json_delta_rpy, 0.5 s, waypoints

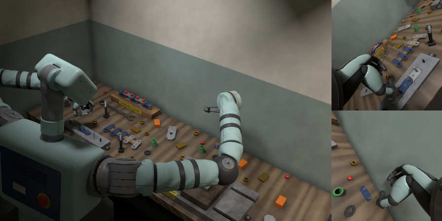R 646 -358 126, 0 1 -100, 99 14 0, 22, tips 14 16 91, 14 63 92, 5 37 62. L 444 201 104, -3 -10 -99, -92 39 -1, 16, tips 14 -20 91, 15 -59 92, 5 -37 58. Base. Camera -497 -643 942, 75 37 -55, 46 -89 4

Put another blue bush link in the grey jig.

{"right": {"position": {"x": 6.1, "y": -6.5, "z": -85.1}, "rotation": {"roll": -0.3, "pitch": -0.1, "yaw": -14.6}, "thumb": {"thumb_x": 0.0, "thumb_y": -0.2, "thumb_z": 0.0}, "index": {"index_x": 0.0, "index_y": 0.1, "index_z": 0.0}, "middle": {"middle_x": 0.0, "middle_y": 0.0, "middle_z": -0.5}}, "left": {"position": {"x": 83.4, "y": 27.9, "z": 28.8}, "rotation": {"roll": 5.3, "pitch": -2.0, "yaw": -28.6}, "thumb": {"thumb_x": 0.0, "thumb_y": 0.1, "thumb_z": 0.0}, "index": {"index_x": 0.0, "index_y": -0.2, "index_z": 0.0}, "middle": {"middle_x": 0.0, "middle_y": -0.1, "middle_z": 3.3}}, "base": {"forward": -0.1, "left": 0.0, "turn_left": 0.0}}
